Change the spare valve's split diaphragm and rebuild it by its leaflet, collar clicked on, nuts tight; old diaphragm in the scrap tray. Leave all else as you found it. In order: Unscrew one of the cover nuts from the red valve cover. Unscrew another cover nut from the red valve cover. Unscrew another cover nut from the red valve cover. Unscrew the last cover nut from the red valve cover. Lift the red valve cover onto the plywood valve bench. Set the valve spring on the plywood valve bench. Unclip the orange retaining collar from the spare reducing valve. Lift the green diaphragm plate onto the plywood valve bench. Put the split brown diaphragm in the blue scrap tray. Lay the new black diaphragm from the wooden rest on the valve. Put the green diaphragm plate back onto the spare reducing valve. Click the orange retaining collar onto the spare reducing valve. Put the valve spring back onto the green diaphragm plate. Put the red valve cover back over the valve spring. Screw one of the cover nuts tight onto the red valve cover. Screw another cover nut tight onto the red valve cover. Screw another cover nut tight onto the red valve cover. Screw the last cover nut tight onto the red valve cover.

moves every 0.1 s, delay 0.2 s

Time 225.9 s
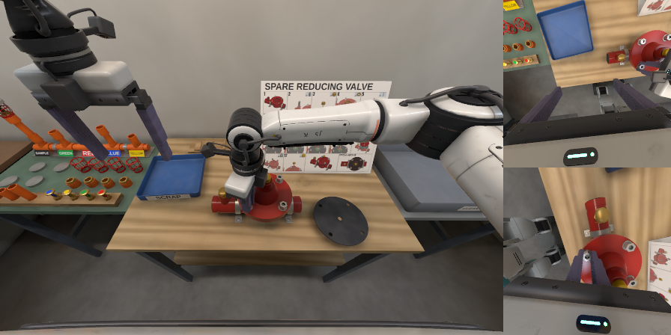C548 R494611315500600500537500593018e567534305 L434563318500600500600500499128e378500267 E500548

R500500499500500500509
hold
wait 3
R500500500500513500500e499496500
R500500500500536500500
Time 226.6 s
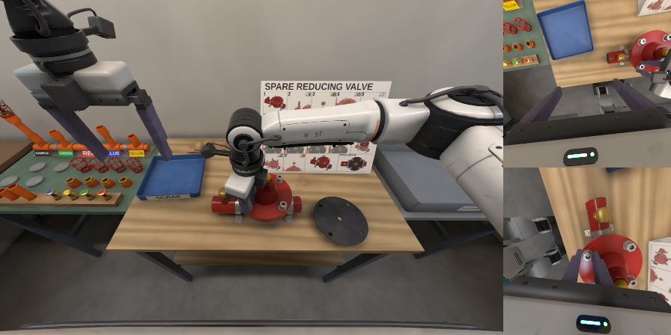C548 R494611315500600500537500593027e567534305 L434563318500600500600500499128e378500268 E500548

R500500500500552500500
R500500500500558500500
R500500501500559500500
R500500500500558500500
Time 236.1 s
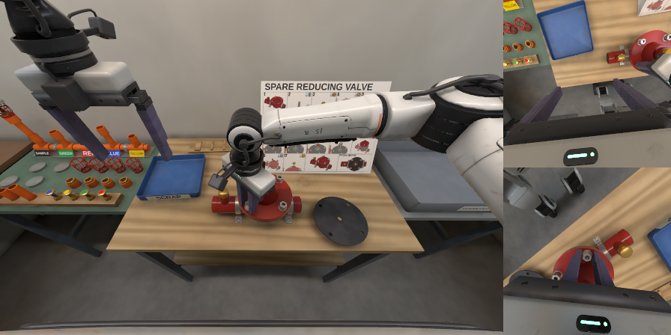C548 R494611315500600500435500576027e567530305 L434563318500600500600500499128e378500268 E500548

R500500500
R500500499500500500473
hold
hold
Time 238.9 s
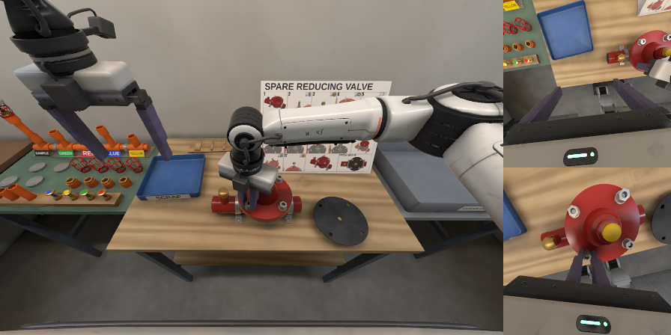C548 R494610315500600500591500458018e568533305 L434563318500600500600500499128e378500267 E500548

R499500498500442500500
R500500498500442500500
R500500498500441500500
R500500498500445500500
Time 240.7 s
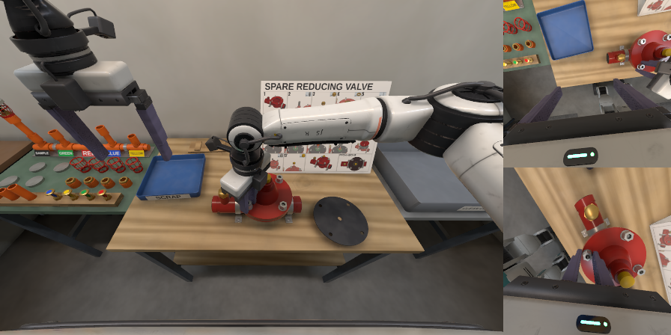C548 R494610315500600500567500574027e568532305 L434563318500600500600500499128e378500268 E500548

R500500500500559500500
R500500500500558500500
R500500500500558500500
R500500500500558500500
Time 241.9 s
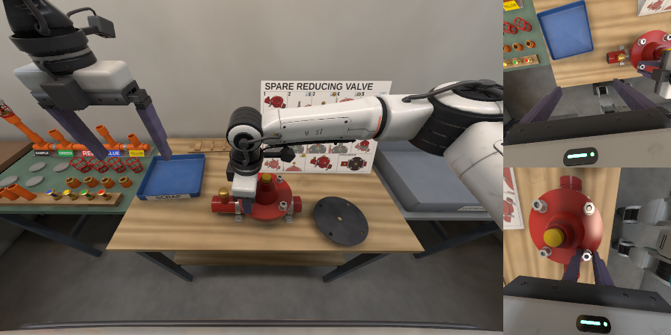C548 R494610315500600500479500402027e567532305 L434563318500600500600500499128e378500267 E500548

R500500500500558500500
R500500501500558500500
R500500500500558500500
R500500500500559500500e498495500
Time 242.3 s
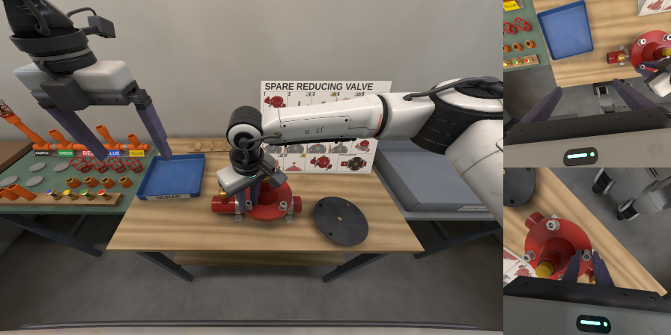C548 R494610315500600500412500453027e567531305 L434563318500600500600500499128e378500267 E500548

R500500500500559499500
R500500500500558500500
R500500500500554500500
R500500500500534500500
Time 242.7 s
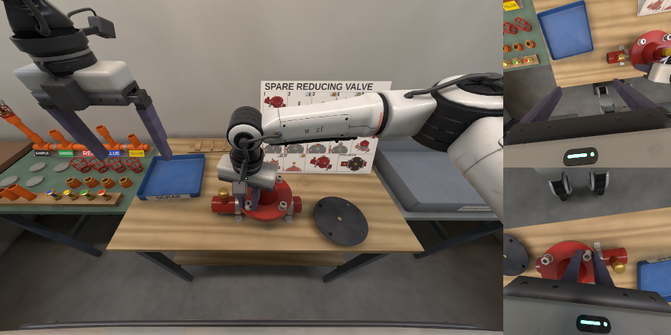C548 R494610315500600500407500538027e567530305 L434563318500600500600500499128e378500268 E500548

R500500500
R500500500500502500500
hold
hold
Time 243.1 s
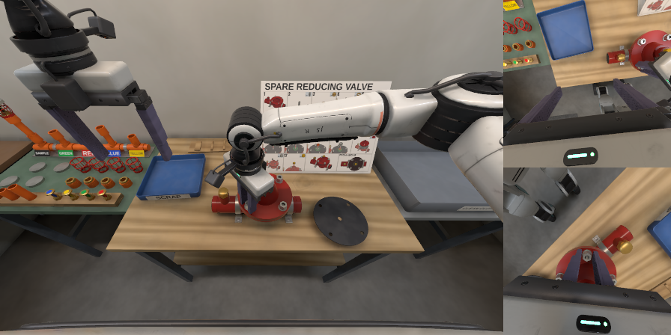C548 R494610315500600500438500579027e567530305 L434563318500600500600500499128e378500267 E500548

R500500500500499500473
hold
hold
hold
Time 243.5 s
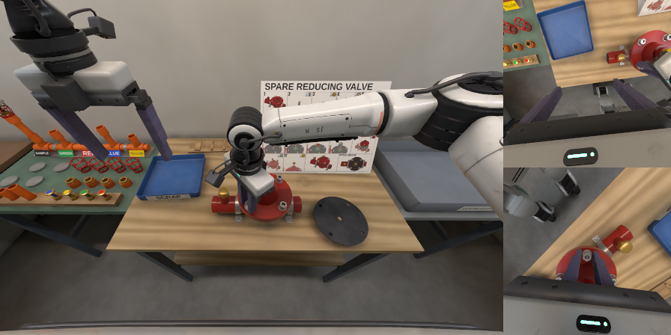C548 R494610315500600500438500579027e567530305 L434563318500600500600500499128e378500267 E500548

R500500500500496500500
R500500500500477500500
R500500500500456500500
R500500500500446500500
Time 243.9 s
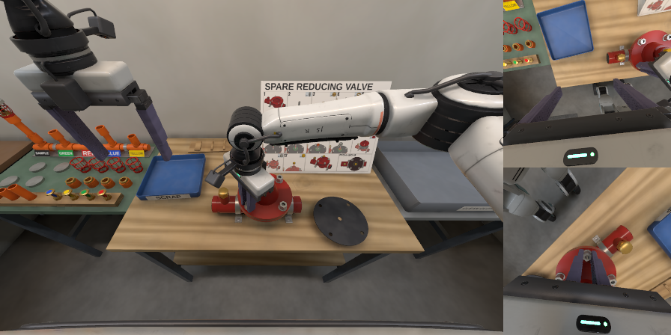C548 R494610315500600500438500578018e567530305 L434563318500600500600500499128e378500267 E500548

R500500500500444500500
R500500500500443500500
R500500500500443500500
R499500500500443500500
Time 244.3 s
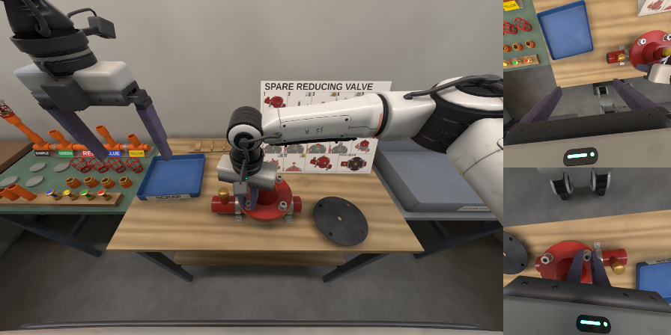C548 R494610315500600500401500515018e567531305 L434563318500600500600500499128e378500268 E500548

R499500500500444500500
R499500500500444500500
R499499500500443500500e499498500
R499499500500443500500
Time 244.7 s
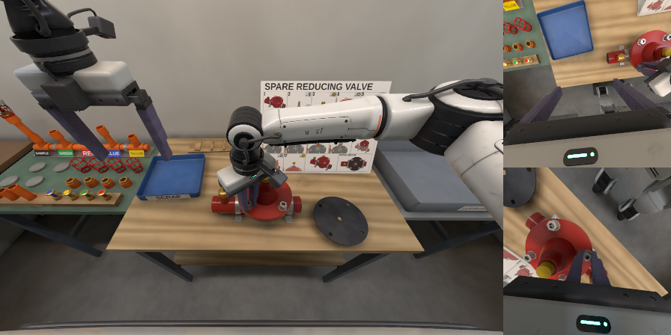C548 R494610315500600500417500444018e567532305 L434563318500600500600500499128e378500267 E500548

R499499500500443500500
R498499499500444500500
R498499499500444500500
R498499499500443500500
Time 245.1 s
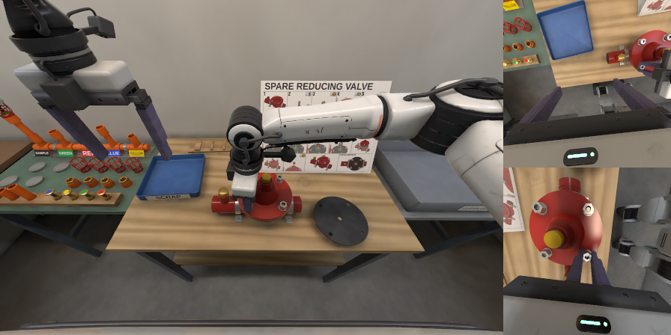C548 R494610315500600500498500400018e567532305 L434563318500600500600500499128e378500267 E500548

R498499499500443500500
R499499499499443500500
R499499499499443500500
R499499498500443500500
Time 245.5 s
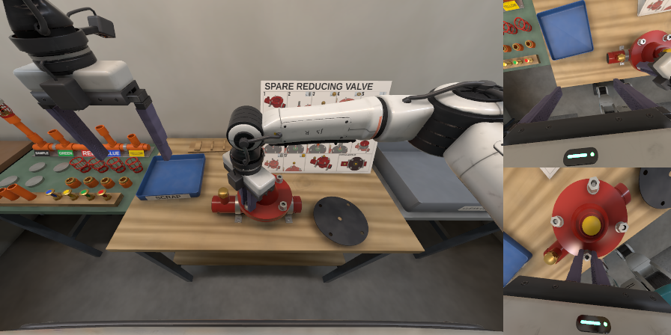C548 R494610315500600500573500432018e567532305 L434563318500600500600500499128e378500267 E500548

R499499498500444500500e499497500
R499499498499444500500
R499499498499447500500
R500499499500467500500
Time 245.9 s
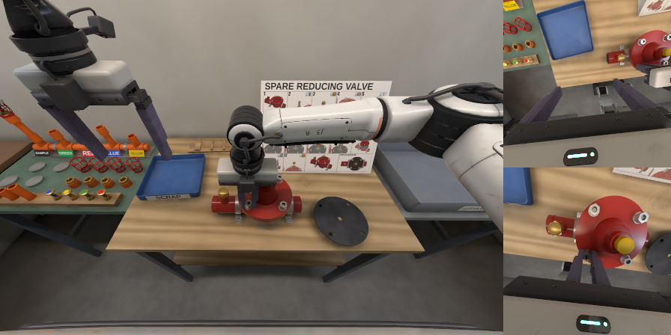C548 R494610315500600500600500510018e568532305 L434563318500600500600500499128e378500267 E500548

R500500499500488500500
hold
hold
R500496498
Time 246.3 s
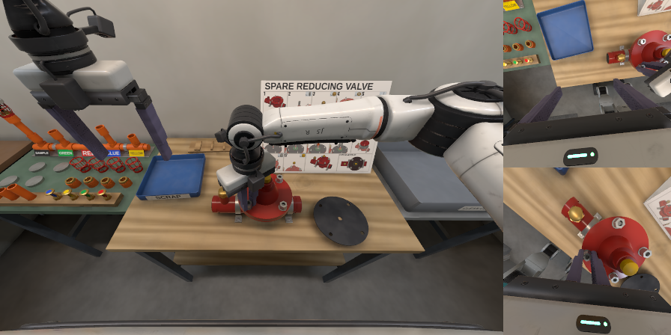C548 R494610315500600500582500557018e568532305 L434563318500600500600500499128e378500267 E500548

R501492496500502500500
R504489489500510500500
R508489481499519500500
R511495473499529500500
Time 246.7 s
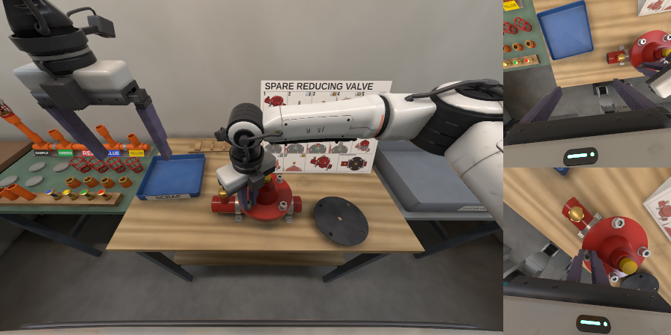C548 R494608314500600500583500556018e568532305 L434563318500600500600500499128e378500267 E500548

R514504468500536500500
R512516473500531500500
R508527482499521500500
R504538491499511499500
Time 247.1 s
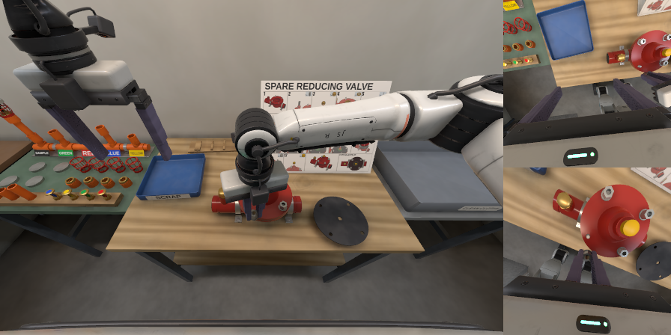C548 R498606303500600501598500519018e573530304 L434563318500600500600500499128e378500267 E500548

R501543498
R500545502
R500543502e497522499
R500534502e497516499
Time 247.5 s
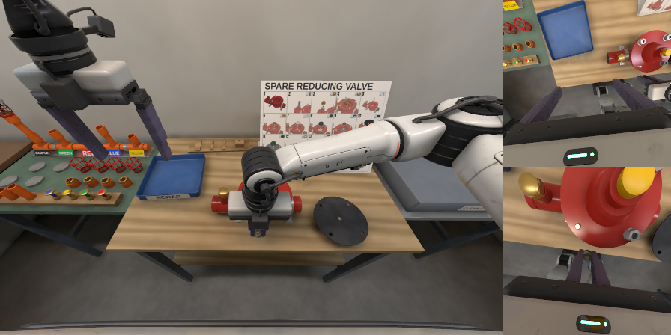C548 R501619298501600500600499499018e573538304 L434563318500600500600500499128e378500267 E500548

R500524501e498512499
R500514500e500508499
R500506500e500502500
hold
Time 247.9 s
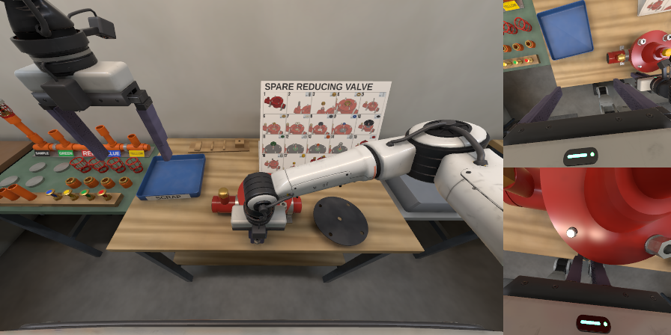C548 R501637299501600500600499500018e572546303 L434563318500600500600500499128e378500268 E500548

R500500500
hold
hold
R500500500500500500510
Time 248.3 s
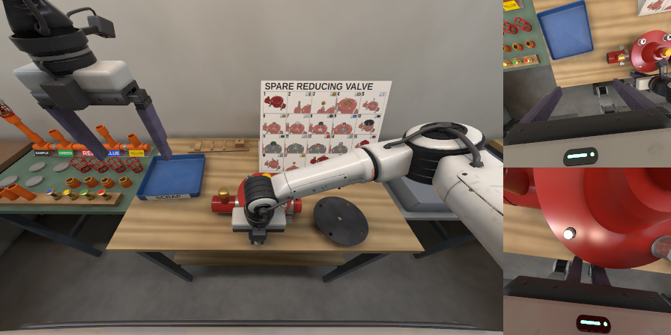C548 R501638299501600500600499500018e571547303 L434563318500600500600500499128e378500267 E500548

R500500500500500500509
hold
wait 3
R500496500
R500488500
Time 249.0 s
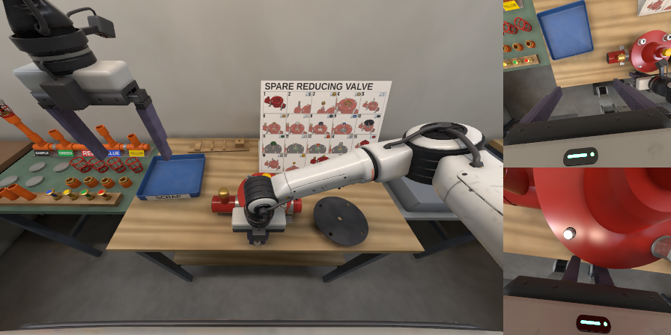C548 R501638299501600500600499500027e571547303 L434563318500600500600500499128e378500267 E500548

R500475500
R500461499
R500455498500504500500
R500456499500510500500
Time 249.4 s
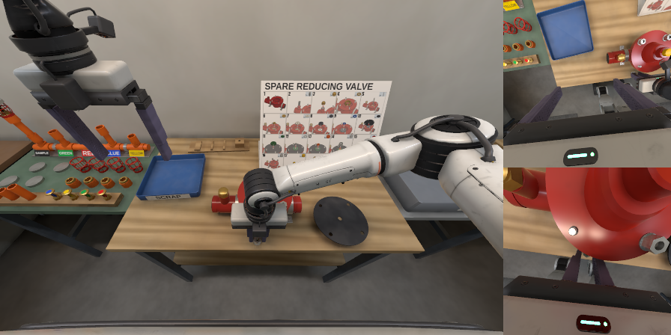C548 R501633299500600500600500500027e572544304 L434563318500600500600500499128e378500267 E500548

R500460499500522500500
R501465500499536500500
R504471501499546500500
R507476503500551500500e507485497
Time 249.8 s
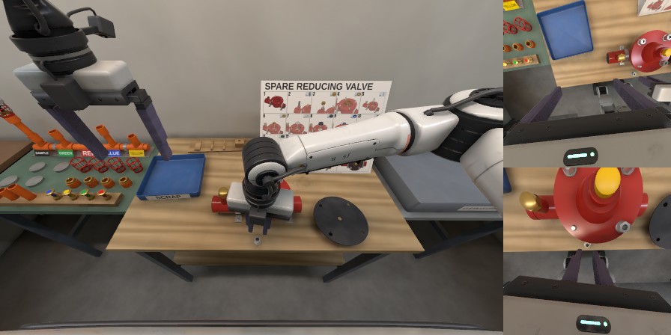C548 R500614299500600501598500483027e574534304 L434563318500600500600500499128e378500267 E500548

R513482506500553500500e513485495
R519488510500554500500
R525494512500554500500
R529497514500555500500
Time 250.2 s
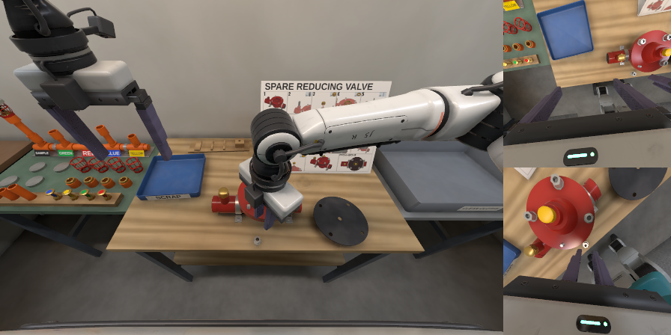C548 R504603300500600500561500421027e579528302 L434563318500600500600500499128e378500268 E500548

R529499516500556500500
R528499518500557500500e524497488
R525499521500556500500e517496490
R520499524500554500500e511497493
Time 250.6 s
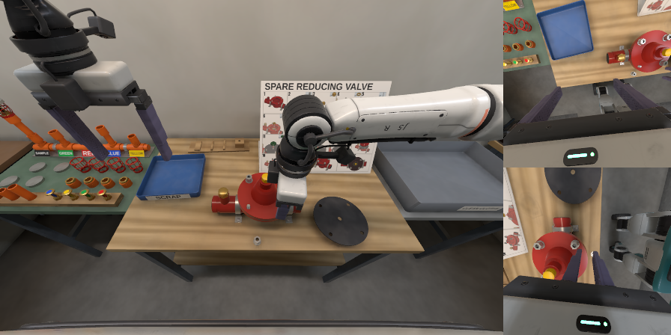C548 R515601306500600500483500401027e590526298 L434563318500600500600500499128e378500267 E500548

R515500526500554500500e506498496
R512501528500554500500
R507501529500554500500
R502502529500555499500
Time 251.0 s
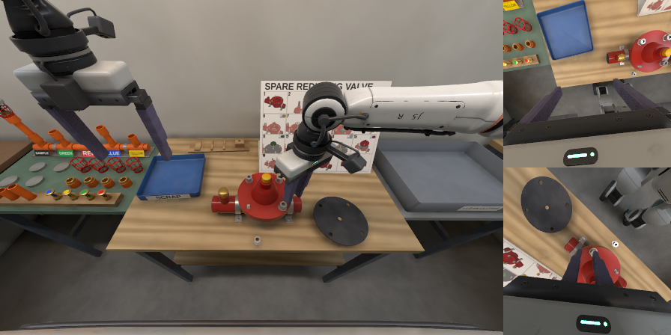C548 R525601318500600500411500455027e596525294 L434563318500600500600500499128e378500267 E500548

R496503529500555499500
R490504528501555500500
R487506526501553500500e479499510
R486509523501548500500
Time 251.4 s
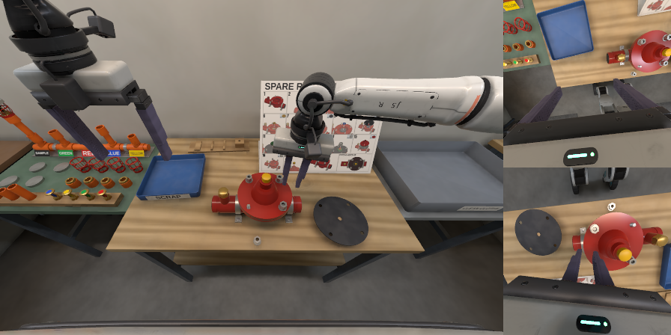C548 R526602329500600499403500525027e592526296 L434563318500600500600500499128e378500267 E500548

R488512518501537500500
R492517511501522500500
R496517505500510500500
R499514501
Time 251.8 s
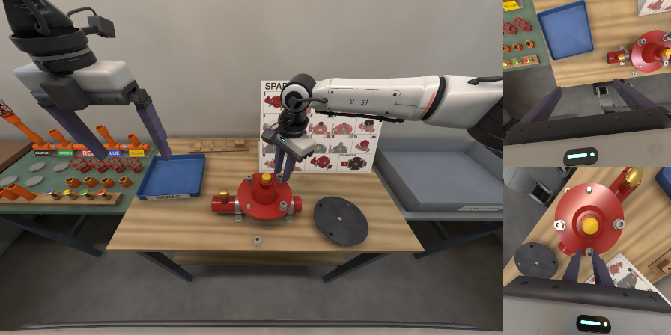C548 R520606339500600500445500584027e584527300 L434563318500600500600500499128e379500267 E500548

R500508500
hold
hold
R500500500
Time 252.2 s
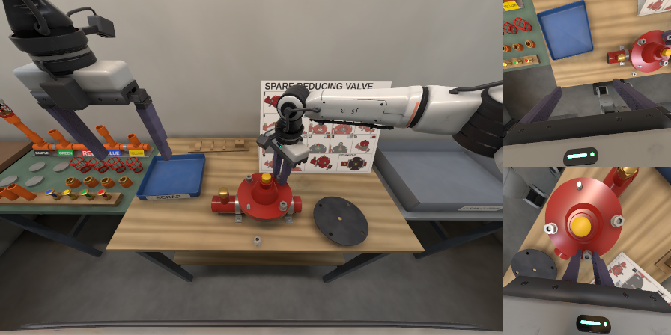C548 R519611340500600500450500586027e582530301 L434563318500600500600500499128e378500267 E500548

hold
R500500500500500500473
hold
hold
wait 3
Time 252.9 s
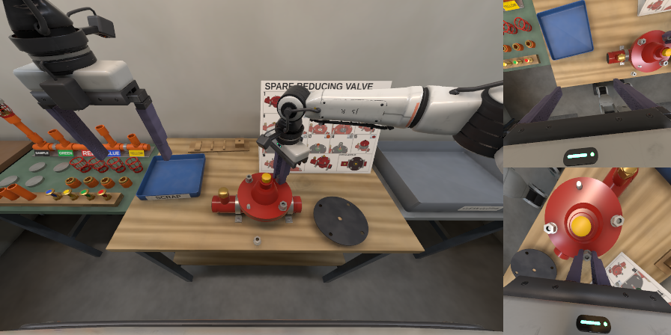C548 R519611340500600500450500586018e582530301 L434563318500600500600500499128e378500267 E500548

R500500500500488500500
R500500500500466500500
R500500500500450500500
R500500500500446500500
R500500500500445500500
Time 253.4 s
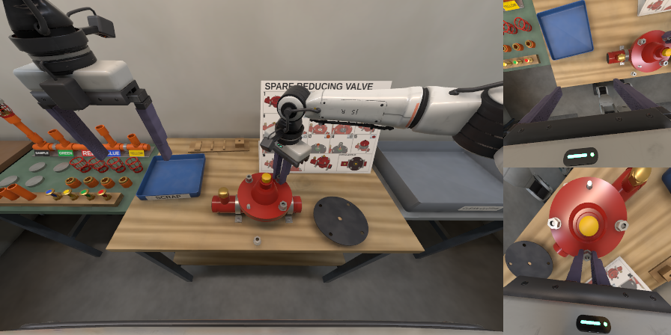C548 R519611340500600500438500579018e582530301 L434563318500600500600500499128e378500267 E500548

R500500500500445500500
R499500500500445500500
R499500500500445500500e499497500
R499500500500445500500
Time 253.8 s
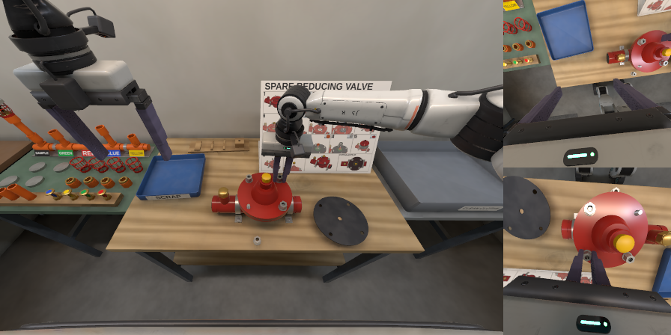C548 R519611340500600500400500499018e582532301 L434563318500600500600500499128e378500267 E500548

R499500500500444500500
R499500500500444500500
R498500500500445500500
R498500500500445500500
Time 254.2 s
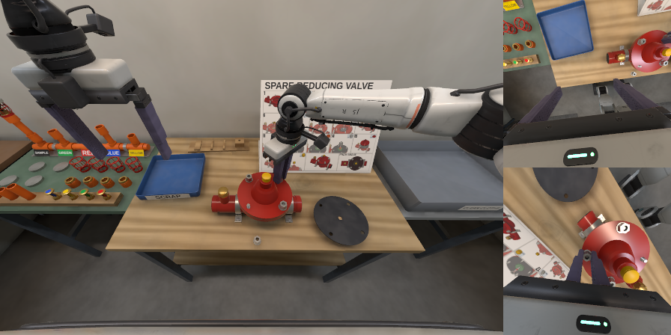C548 R520611340500600500433500426018e583531301 L434562318500600500600500499128e378500267 E500548

R498500500500445500500
R498500499500445500500
R498500499500445500500
R498500499500444500500e500500500
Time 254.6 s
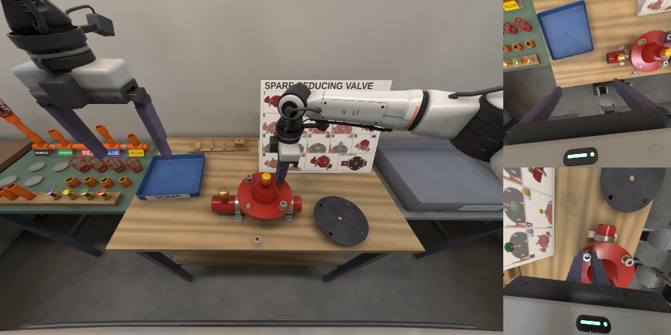C548 R520611340500600500509500400018e583532301 L434562318500600500600500499128e378500267 E500548

R498500499500444500500
R498500498500445500500
R498500498500445500500
R499500498500445500500
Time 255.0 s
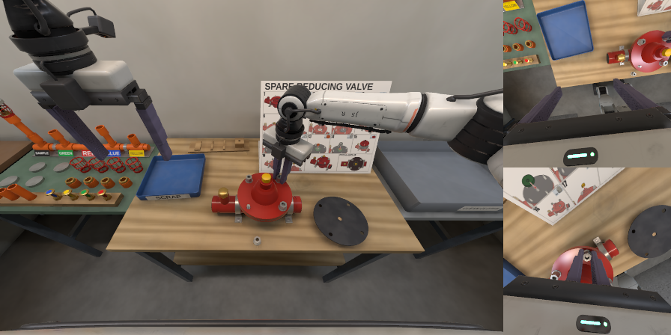C548 R520612340500600500579500439018e583533301 L434563318500600500600500499128e378500267 E500548

R499500498500444500500
R499500498500444500500
R499500498500445500500e500499500
R500500498500457500500
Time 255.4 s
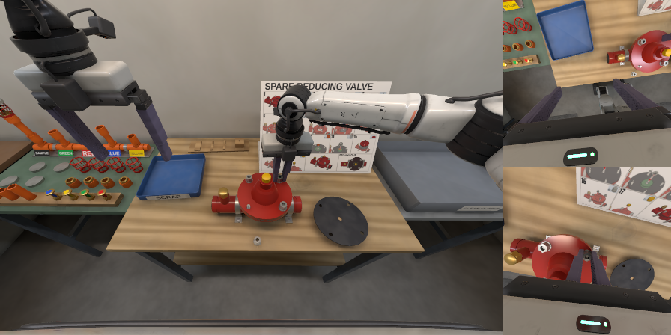C548 R519611340500600500599500517018e583534301 L434563318500600500600500499128e378500267 E500548

R500500498500479500500
hold
hold
R500500500500500500500
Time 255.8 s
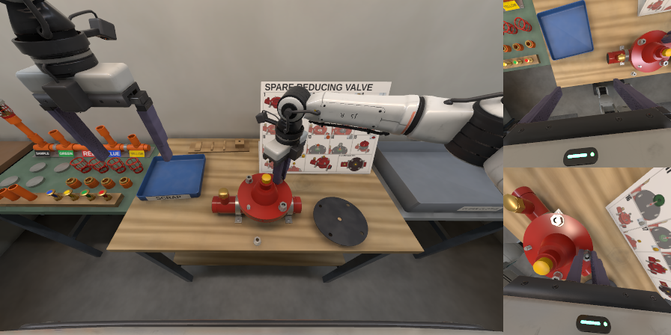C548 R519612340500600500572500569018e583535301 L434564318500600500600500499128e378500267 E500548

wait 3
R500500500500500500510
R500500500500500500509
hold
hold
R500500500500502500500
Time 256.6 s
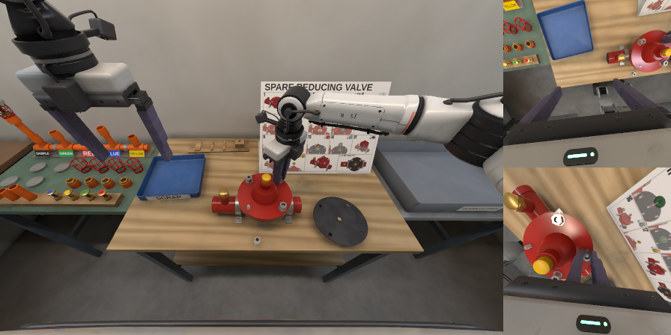C548 R519612340500600500572500570020e583535301 L434564318500600500600500499128e378500268 E500548

R500500499500520500500
R500500499500543500500
R501500499500555500500
R501500499500558500500
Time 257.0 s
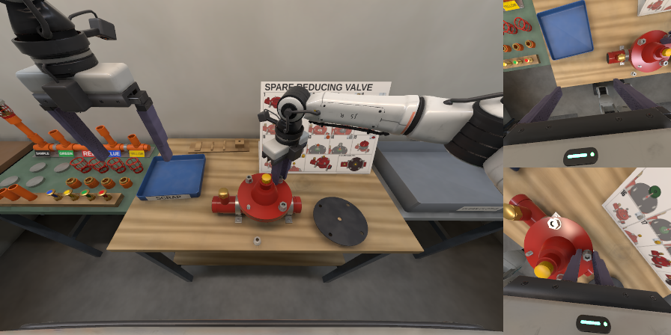C548 R519612340500600500585500553027e583535301 L434564318500600500600500499128e378500268 E500548

R500500500500558500500
R500500500500558500500
R500500500500559500500e499496500
R500500500500559500500
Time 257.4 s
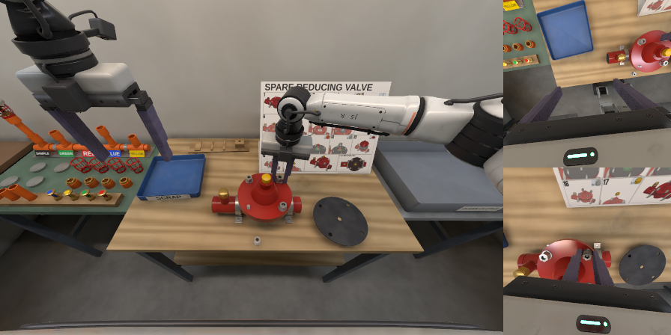C548 R519612340500600500596500470027e583535301 L434564318500600500600500499128e378500268 E500548

R499499500500558500500
R499500500500558500500
R500500500500558501500
R500500500500558501500
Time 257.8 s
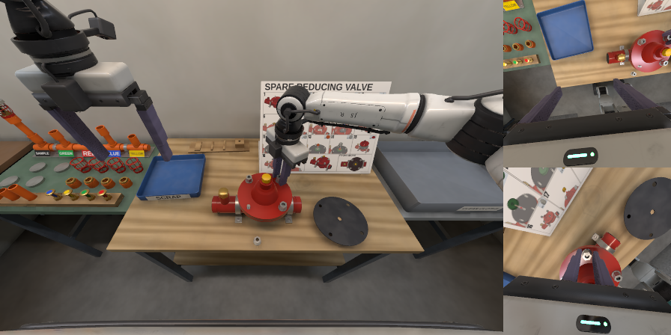C548 R519612340501600500538500408027e583534301 L434563318500600500600500499128e378500268 E500548

R500500500500558500500
R500500500500558500500
R500500500500558500500e500497500
R500500500500559500500
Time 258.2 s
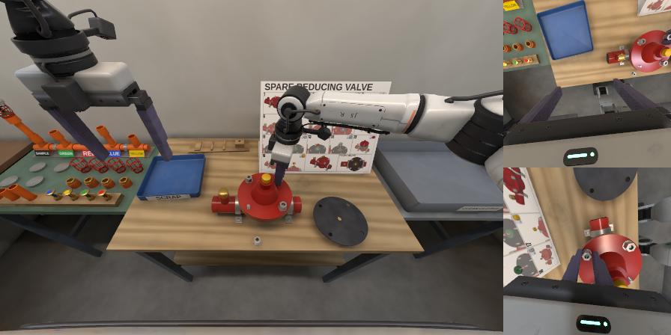C548 R519612340500600500454500411027e583534301 L434563318500600500600500499128e378500268 E500548

R500500500500559500500
R500501500500558500500
R500500500500558500500
R500500500500558500500e499494500
